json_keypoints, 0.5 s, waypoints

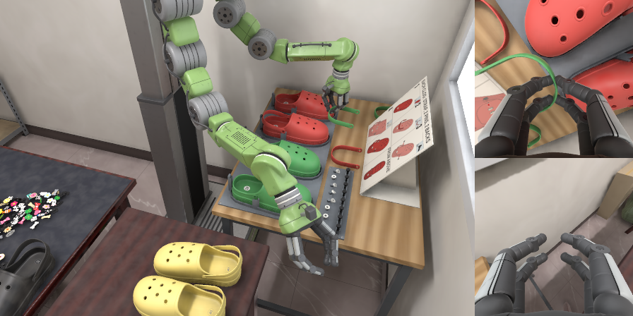R 580 -586 202, 63 -48 -61, -65 -75 -8, 21, tips 18 -19 147, 18 19 147, -18 19 147, -18 -19 147. L 505 212 104, -2 3 -100, -85 53 4, 0, tips 19 7 145, 18 -7 146, -18 -7 146, -18 8 146. Base. Camera 566 -1046 898, -27 70 -66, 94 34 -3
{"right": {"points": [504.7, -528.8, 275.2, 593.6, -570.7, 203.3, 566.6, -602.1, 200.1], "thumb": [18.4, -18.6, 146.9], "index": [18.4, 18.9, 146.8], "middle": [-18.4, 18.9, 146.8], "ring": [-18.4, -18.9, 146.8]}, "left": {"points": [508.4, 208.1, 223.5, 496.9, 217.4, 104.0, 513.8, 206.8, 103.2], "thumb": [19.0, 7.5, 145.1], "index": [18.4, -7.0, 145.8], "middle": [-18.4, -7.2, 145.8], "ring": [-18.4, 7.8, 146.0]}, "base": [0.0, 0.0, 0.000]}

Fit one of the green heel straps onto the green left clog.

{"right": {"points": [504.9, -528.0, 275.4, 593.9, -570.0, 203.5, 566.7, -601.5, 200.4], "thumb": [18.4, -18.4, 146.5], "index": [18.4, 19.2, 146.8], "middle": [-18.4, 19.2, 146.8], "ring": [-18.4, -19.2, 146.8]}, "left": {"points": [397.7, 53.3, 276.8, 376.8, 62.9, 158.6, 394.7, 53.1, 156.4], "thumb": [18.8, -11.7, 134.4], "index": [19.4, 23.0, 126.8], "middle": [-17.4, 21.8, 128.8], "ring": [-18.4, -23.7, 126.9]}, "base": [0.1, 0.3, 0.000]}
